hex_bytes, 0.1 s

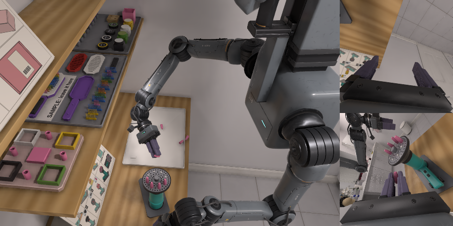R -23 965 788, 40 38 -83, -73 69 -4, 13. L -10 971 398, -46 88 -12, 13 -6 -99, 94. Base. Camera 1175, 3 67 74, 100 -4 0

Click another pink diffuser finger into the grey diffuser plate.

8D38148718858A764FFFF800800800800800800000800800800
